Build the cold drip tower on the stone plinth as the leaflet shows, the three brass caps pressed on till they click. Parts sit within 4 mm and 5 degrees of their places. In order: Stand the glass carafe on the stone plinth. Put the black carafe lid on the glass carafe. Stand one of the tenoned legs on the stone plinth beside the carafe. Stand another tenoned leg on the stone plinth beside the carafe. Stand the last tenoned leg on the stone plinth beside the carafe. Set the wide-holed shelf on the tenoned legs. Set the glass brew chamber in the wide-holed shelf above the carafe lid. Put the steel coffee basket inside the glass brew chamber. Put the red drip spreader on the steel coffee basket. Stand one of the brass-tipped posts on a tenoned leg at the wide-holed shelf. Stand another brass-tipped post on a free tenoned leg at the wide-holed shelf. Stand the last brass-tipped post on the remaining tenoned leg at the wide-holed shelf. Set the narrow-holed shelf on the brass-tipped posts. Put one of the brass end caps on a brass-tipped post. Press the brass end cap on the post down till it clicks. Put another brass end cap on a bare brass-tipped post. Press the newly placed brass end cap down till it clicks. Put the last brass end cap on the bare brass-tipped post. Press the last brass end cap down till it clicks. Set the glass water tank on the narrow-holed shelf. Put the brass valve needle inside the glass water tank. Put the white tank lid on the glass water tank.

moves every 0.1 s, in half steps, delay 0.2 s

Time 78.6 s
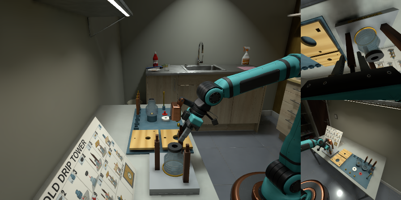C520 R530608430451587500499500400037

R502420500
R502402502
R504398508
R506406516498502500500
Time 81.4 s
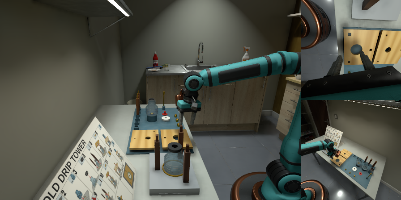C520 R545612468493600505403494477053

R511554522493530493500
R507546513496518496500
R504528506
hold
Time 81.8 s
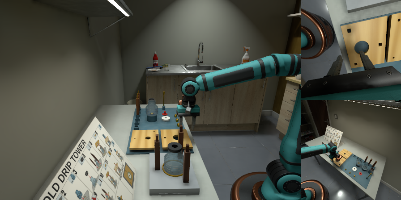C520 R547621472499600500400499498053

hold
hold
R502514498
R502532498
R502550498
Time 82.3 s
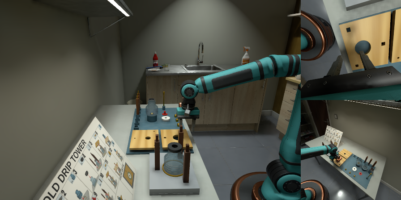C520 R547623472499600500400499500053

R500556498
R502550500
R502538500
R502520500500500500500
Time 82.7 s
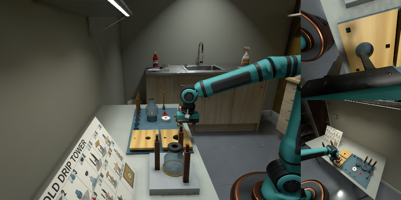C520 R547630472500600500400500500053

hold
hold
R502498500500500500460
R502498500500500500460
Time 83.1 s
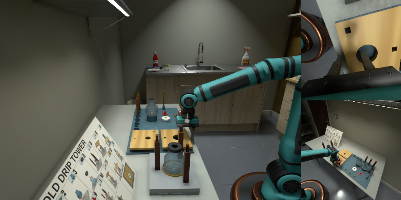C520 R547636472500600500400500500053

R502498500500500500470
hold
R502494500
R502474500
